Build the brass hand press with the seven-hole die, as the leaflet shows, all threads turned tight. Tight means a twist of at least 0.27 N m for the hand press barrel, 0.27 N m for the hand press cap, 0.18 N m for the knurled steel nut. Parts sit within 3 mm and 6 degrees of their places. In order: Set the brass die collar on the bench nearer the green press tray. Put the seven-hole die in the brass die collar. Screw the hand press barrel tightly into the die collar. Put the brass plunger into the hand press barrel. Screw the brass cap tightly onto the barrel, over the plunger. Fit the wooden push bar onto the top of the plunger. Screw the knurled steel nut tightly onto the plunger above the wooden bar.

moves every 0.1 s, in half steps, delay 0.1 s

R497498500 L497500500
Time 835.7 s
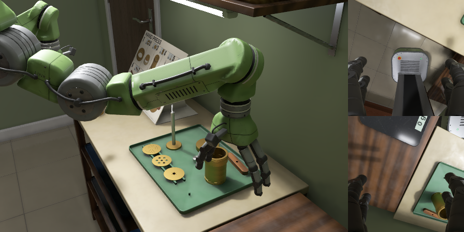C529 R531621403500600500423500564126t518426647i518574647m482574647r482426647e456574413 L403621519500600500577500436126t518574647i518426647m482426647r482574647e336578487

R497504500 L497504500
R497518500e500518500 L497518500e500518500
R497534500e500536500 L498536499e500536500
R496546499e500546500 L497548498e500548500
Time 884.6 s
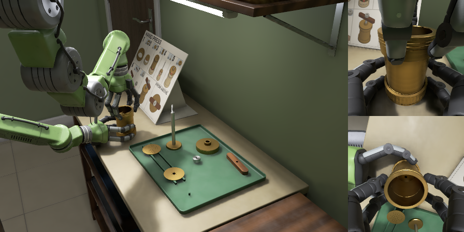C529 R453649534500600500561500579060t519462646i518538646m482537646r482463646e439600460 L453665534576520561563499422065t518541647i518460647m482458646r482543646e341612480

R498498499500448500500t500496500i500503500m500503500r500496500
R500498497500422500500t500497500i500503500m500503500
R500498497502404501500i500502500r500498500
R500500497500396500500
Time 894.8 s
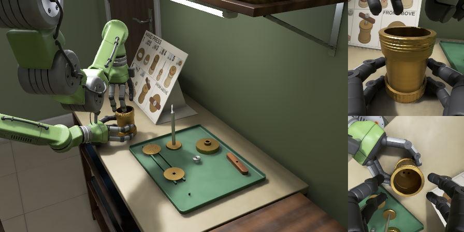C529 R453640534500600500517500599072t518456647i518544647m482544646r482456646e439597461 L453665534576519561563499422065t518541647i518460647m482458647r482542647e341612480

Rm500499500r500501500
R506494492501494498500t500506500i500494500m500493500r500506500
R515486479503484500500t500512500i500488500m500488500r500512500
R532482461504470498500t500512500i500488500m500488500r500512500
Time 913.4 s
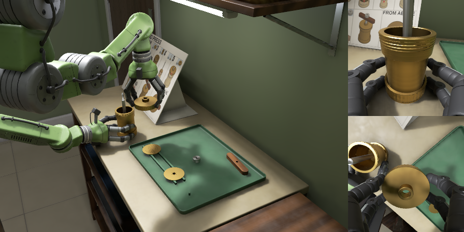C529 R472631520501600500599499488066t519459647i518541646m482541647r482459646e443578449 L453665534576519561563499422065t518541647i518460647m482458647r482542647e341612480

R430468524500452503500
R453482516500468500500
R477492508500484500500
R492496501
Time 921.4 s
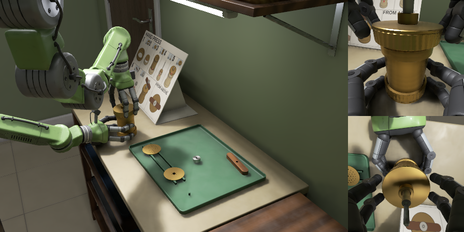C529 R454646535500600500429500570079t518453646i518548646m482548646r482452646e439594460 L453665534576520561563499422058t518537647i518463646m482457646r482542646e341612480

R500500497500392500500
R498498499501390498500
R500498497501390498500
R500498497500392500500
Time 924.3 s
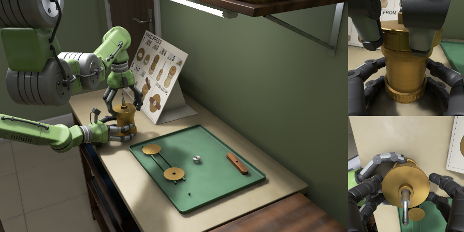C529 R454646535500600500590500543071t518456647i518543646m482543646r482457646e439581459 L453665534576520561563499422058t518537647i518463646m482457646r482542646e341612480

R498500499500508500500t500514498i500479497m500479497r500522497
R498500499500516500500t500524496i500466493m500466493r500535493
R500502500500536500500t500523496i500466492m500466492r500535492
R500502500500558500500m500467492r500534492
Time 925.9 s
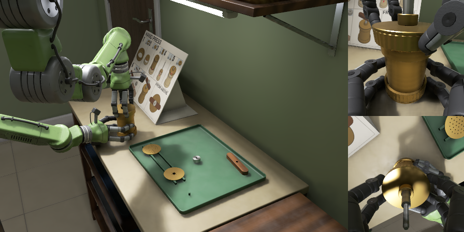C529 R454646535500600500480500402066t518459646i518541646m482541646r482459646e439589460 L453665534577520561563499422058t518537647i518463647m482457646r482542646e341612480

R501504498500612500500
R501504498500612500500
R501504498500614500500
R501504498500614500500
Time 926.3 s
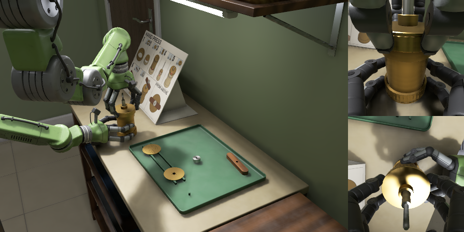C529 R454647535500600501411500455066t518459646i518541646m482541646r482459646e439592460 L453665534577520561563499422058t518537647i518463646m482457646r482542646e341612480

R501504498499612502500
R501504498499612502500
R501504498500614500500
R501504498500614500500
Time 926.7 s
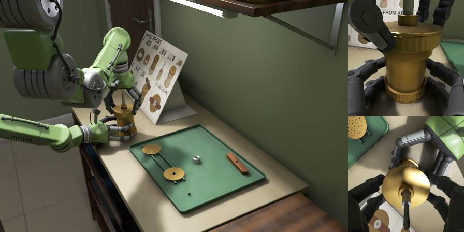C529 R454647535500600500403500524066t518459646i518541646m482541646r482459646e439594460 L453665534577520561563499422058t518537647i518463646m482457646r482542646e341612480

R501504498500612500500
R501504498500612500500
R501504498502612501500
R500504497502612501500
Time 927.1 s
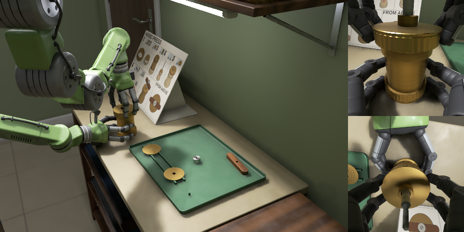C529 R454647535500600500459500591066t519459646i518541646m482541646r482459646e439596460 L453665534577520561563499422058t518537647i518463647m482457646r482542646e341612480

R500504497500614500500
R500504497499610502500
R500504497502596501500
R500504497502576501500
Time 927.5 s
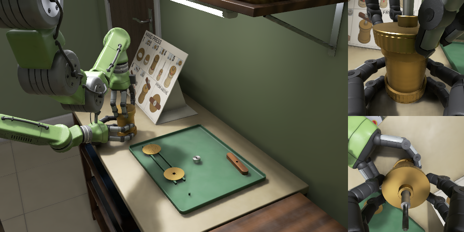C529 R454647535500600500535500594066t519459646i518541646m482541646r482459646e440598461 L453665534577520561563499422058t518537647i518463647m482457646r482542646e341612480

R500504497500544500500
hold
R498504499500504500500
hold
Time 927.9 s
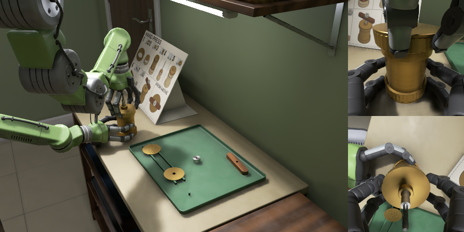C529 R454647535500600500559500581066t519459646i518541646m482541646r482459646e440598461 L453665534577520561563499422058t518537647i518463647m482457646r482542646e341612480

hold
R498500499t500517497i500475495m500475495r500526495
R498498499t500506499i500491499m500491499r500509499
R498498499501498498500t500499500i500501500m500501500r500499500
R498498499501496498500t500499500i500501500m500501500r500499500
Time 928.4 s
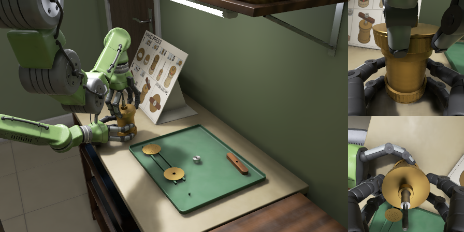C529 R454647535500600500559500581068t519458646i518542646m482541646r482458646e440598461 L453665534577520561563499422058t518537647i518463646m482457646r482542646e341612480

R498498499500488500500t500499500i500502500m500502500r500499500
R500498497500474500500t500498500i500502500m500502500r500499500
R500498497500448500500t500496500i500504500m500505500r500496500
R500500497500422500500t500495500m500505500e501488498 Le500500500
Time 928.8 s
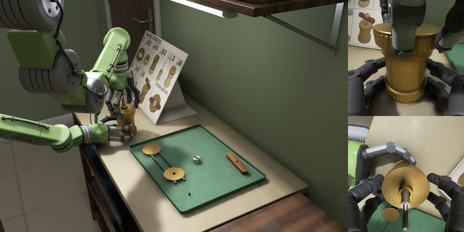C529 R454647535500600500548500588073t519455646i518544646m482544646r482455646e439598461 L453665534576520561563499422058t518537647i518463646m482457646r482542646e341612480

R498500499500404500500t500498500m500503500
R500498497500396500500
R500498497500394500500
R501500498500392500500
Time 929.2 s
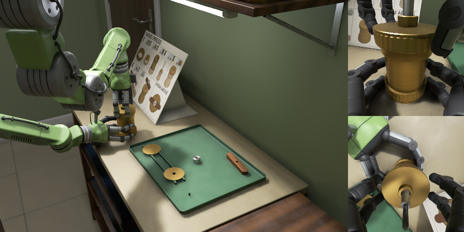C529 R454647535500600500480500598079t519452646i518547646m482548646r482452646e439596460 L453665534576520561563499422058t518537647i518463646m482457646r482542646e341612480

R500500500500392500500
R498498499500392500500
R500498497500392500500
R500498497501392498500
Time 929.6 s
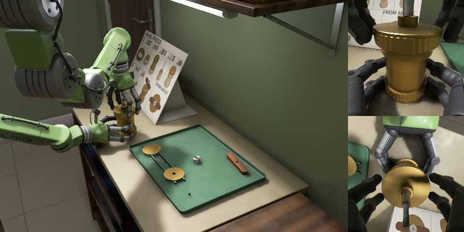C529 R454647535500600500417500556079t519452646i518547646m482548646r482452646e439594460 L453665534576520561563499422058t518537647i518463646m482457646r482542646e341612480

R500498497501392498500
R500498497500392500500
R498500499500392500500
R498500499500392500500
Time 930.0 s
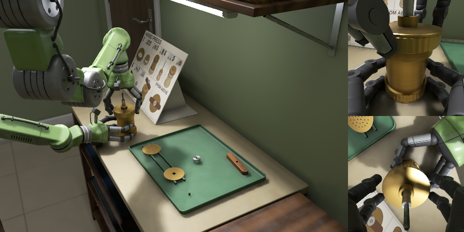C529 R454647535500600500402500481079t519452646i518547646m482548646r482452646e439592460 L453665534576520561563499422058t518537647i518463646m482457646r482542646e341612480

R500498497500392500500
R501498498500392500500
R500498497500394500500
R498498499500394500500
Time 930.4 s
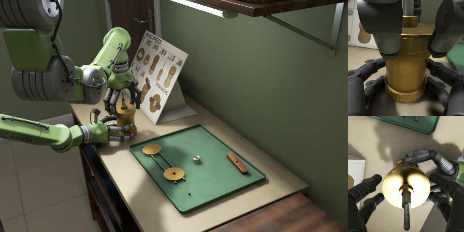C529 R454647535500600500443500418079t519452646i518547646m482548646r482452646e439590460 L453665534576520561563499422058t518537647i518463646m482457646r482542646e341612480

R498498499501392498500
R500500497501392498500e500482497 Le500500500
R500500497500392500500
R500498497500392500500
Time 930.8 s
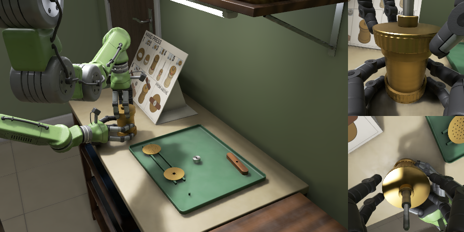C529 R454647535500600500517500402079t519452646i518547646m482548646r482452646e439587459 L453665534576520561563499422058t518537647i518463646m482457646r482542646e341612480

R500498497500392500500
R500498497500392500500
R500498500502392501500
R498500499502394501500
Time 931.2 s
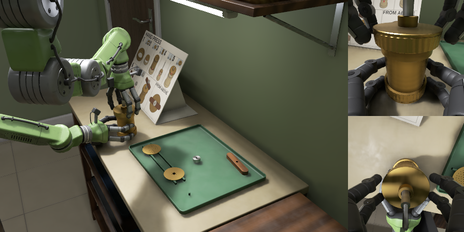C529 R454647535500600500582500443079t519452646i518547646m482548646r482452646e439584459 L453665534576520561563499422058t518537647i518463646m482457646r482542646e341612480

R500500497500408500500
R500498497500426500500
R500498497500458500500
hold
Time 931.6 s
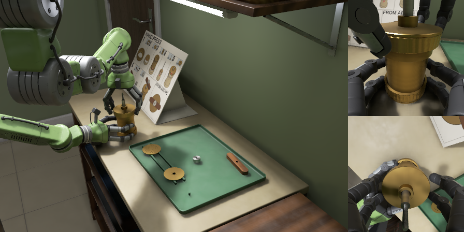C529 R454647535500600500600500500079t519452646i518547646m482548646r482452646e439582459 L453665534576520561563499422058t518537647i518463646m482457646r482542646e341612480

hold
R500498500500500500500
hold
hold
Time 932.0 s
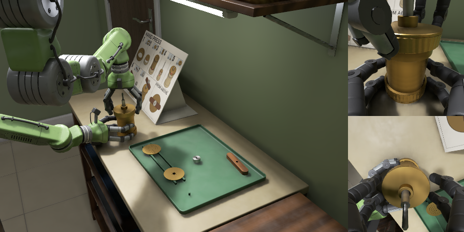C529 R454646535500600500600500502079t519452646i518547646m482548646r482452646e439582460 L453665534576520561563499422058t518537647i518463646m482457646r482542646e341612480

R498502496t500504500i500497500m500497500r500504500
Rt500510500i500491500m500491500r500509500
Rt500502500i500498500m500498500r500502500
R500498497501502498500t500507500i500489500m500490500r500510500
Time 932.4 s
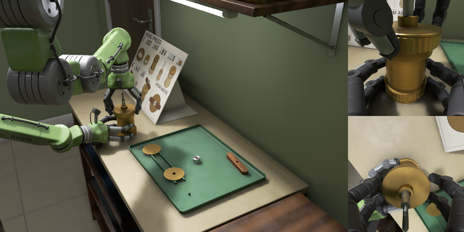C529 R454647535500600500600500502072t519456646i518545646m482545646r482456646e439582459 L453665534576520561563499422058t518537647i518463646m482457646r482542646e341612480

R500500497501506498500t500515498i500477497m500478497r500522497
R500500497500514500500t500525495i500464492m500465492r500535492
R500500497500536500500t500525495
R498502499500560500500
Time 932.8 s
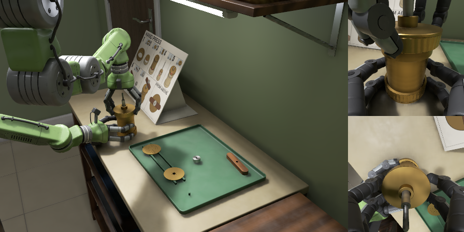C529 R454647535500600500600500495067t519459646i518542646m482541646r482459646e439583459 L453665534576520561563499422058t518537647i518463646m482457646r482542646e341612480

R498502499500586500500
R500504497500602500500t499523496
R501504498500610500500
R501504498500612500500
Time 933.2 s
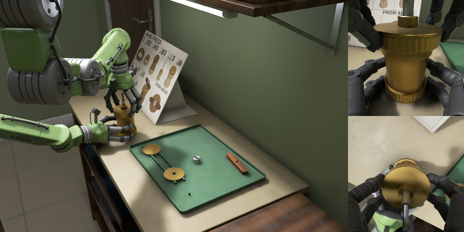C529 R454647535500600500577500436067t519459646i518542646m482541646r482459646e439586459 L453665534577520561563499422058t518537647i518463647m482457646r482542646e341612480

R501504498500614500500
R501504498500614500500
R501504498500614500500
R502504497500614500500
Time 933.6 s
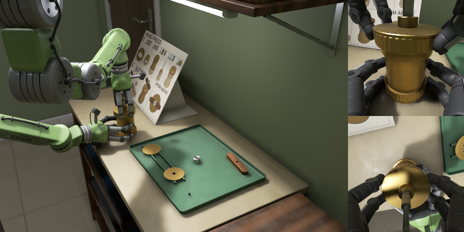C529 R453647535500600500507500400067t519459646i518542646m482541646r482459646e439589460 L453665534577520561563499422058t518537647i518463646m482457646r482542646e341612480

R501504496500614500500
R501504496500612500500
R501504496500612500500
R501504496500612500500
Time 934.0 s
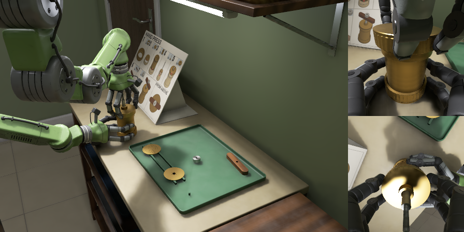C529 R454647535500600500432500427067t519459646i518542646m482541646r482459646e439591460 L453665534577520561563499422058t518537647i518463646m482457646r482542646e341612480

R499504494500612500500
R499504494500614500500
R499504494500614500500
R499504494500614500500
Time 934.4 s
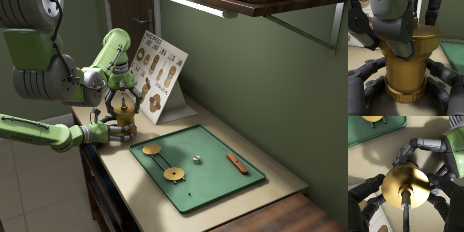C529 R454647535500600500400500499067t519459646i518542646m482541646r482459646e439594460 L453665534577520561563499422058t518537647i518463646m482457646r482542646e341612480

R498504496500614500500
R498504496500612500500
R498504496500612500500
R498504496502610501500
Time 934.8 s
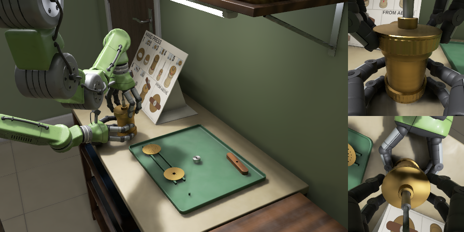C529 R454648535500600500431500572067t519459646i518542646m482541646r482459646e439596460 L453665534577520561563499422058t518537647i518463647m482457646r482542646e341612480

R498502496502596501500
R497502498500576500500 Lm500528494r500472495
R497502498500546500500
R497502498
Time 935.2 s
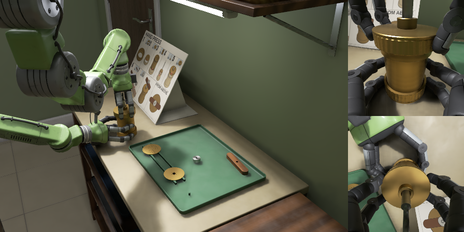C529 R454648535501600500480500598067t519458646i518541646m482540646r482459646e439597460 L453665534577520560561500421058t518536646i518462647m482456647r482541646e341612479

Li500528493r500473496
R500502500500506500500
hold
Rt500518497i500475495m500476496r500526496
R500502500500506500500t500506499i500491499m500492499r500509499
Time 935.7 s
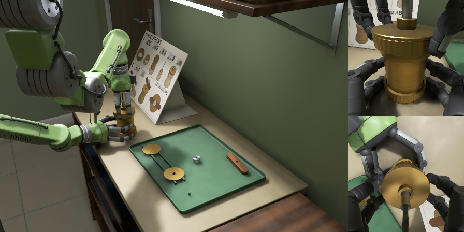C529 R454648535500600500487500599067t519458646i518541646m482540646r482459646e439597460 L453665534578520559561500420058t518536646i518462647m482456647r482541646e341612479

Rt500499500i500501500m500501500r500499500
Rt500499500m500501500
Rt500499500i500502500m500502500r500499500
Rt500499500i500502500m500502500r500499500
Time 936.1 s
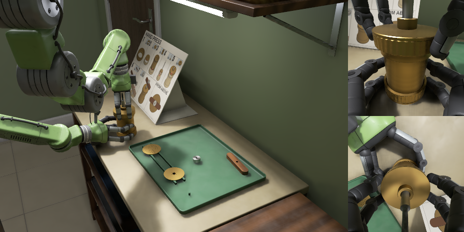C529 R454648535500600500488500599071t519455646i518543646m482542646r482456646e439597460 L453665534577520560562499421058t518536646i518463647m482457646r482542646e341612479

Rt500495500i500506500m500506500r500495500
Rt500494500i500508500m500508500r500492500
Rt500496500i500506500m500506500r500494500
Ri500502500r500497500
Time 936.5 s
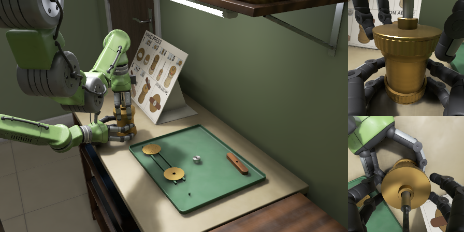C529 R454648535500600500489500599084t519450646i518550646m482550646r482450646e439597460 L453665534576520561563499422058t518537646i518463647m482457646r482542646e341612480

hold
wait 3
R500496497
R500484497
R500470497
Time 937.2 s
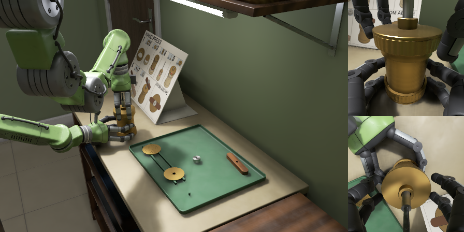C529 R454647535500600500489500599084t519450646i518550646m482550646r482450646e439597460 L453665534576520561563499422058t518536646i518463647m482457646r482542646e341612480

R498450499e503476507 Le500500500
R500434497
R500426497
R500432497
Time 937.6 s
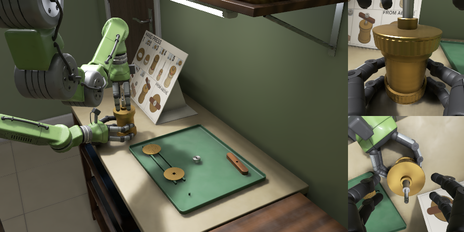C529 R454635535500600501489499599084t519450646i518550646m482550646r482450646e440592461 L453665534576520561563499422058t518536646i518463647m482457646r482542646e341612480

R498448499
R498466499
R500484497
hold
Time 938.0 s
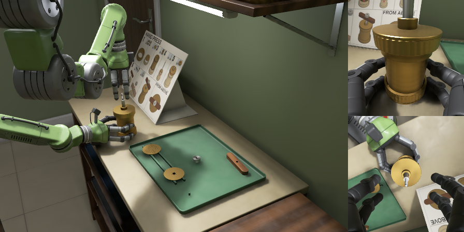C529 R454627535500600501489500599084t519450646i518550646m482550646r482450646e440588462 L453665534576520561563499422058t518536646i518463647m482457646r482542646e341612480

hold
hold
R520496492500506500500t500507500i500494500m500494500r500507500
R541496483500514500500t500513500i500488500m500488500r500512500
R568502465500524500500i500488500m500487500r500513500e525500478
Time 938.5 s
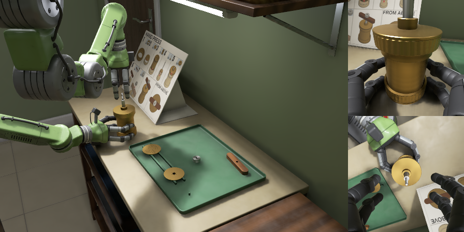C529 R456627534500600500492500600078t519454646i518547646m482548646r482453646e441588462 L453665534576520561563499422058t518537646i518463647m482457646r482542646e341612480

R590510448500532500500i500488500m500488500r500513500e529502469
R604518431500540500500t500507500i500488500m500488500r500512500
R610524423500544500500t500511500i500488500m500488500r500512500
R610528419500544500500t500511500i500488500m500488500r500512500
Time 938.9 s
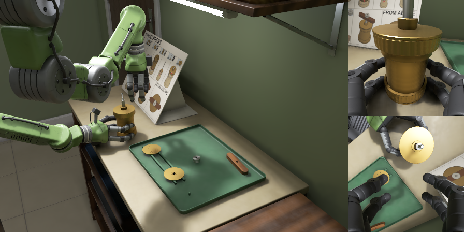C529 R475629523500600500517500599051t519465646i518533646m482533646r482468646e448590454 L453665534576520561563499422058t518536646i518463647m482457646r482542646e342611480

R612528420500544500500t500511500i500495500m500495500r500504500
R612530420498544499500t500504500i500495500m500496500r500504500
R612530420498544499500t499500500i500499500m500499500r500501500
R611534421500544497500t500505499i500490498m500490498r500510498
